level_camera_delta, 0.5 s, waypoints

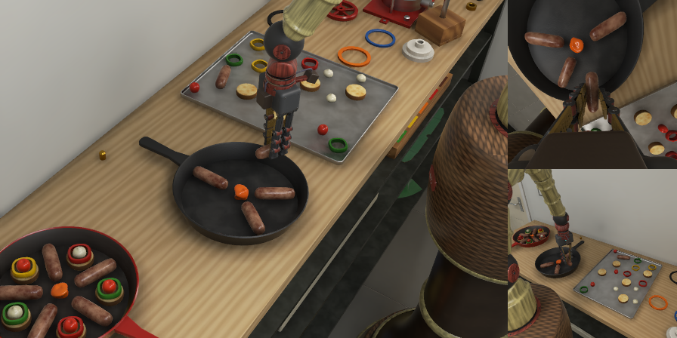R 126 1126 1284, 2 100 1, -53 0 85, 27. Base. Camera 1226, 5 68 73, 100 -7 0

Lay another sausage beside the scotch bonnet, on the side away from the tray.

R379515376500486501496 B500500500
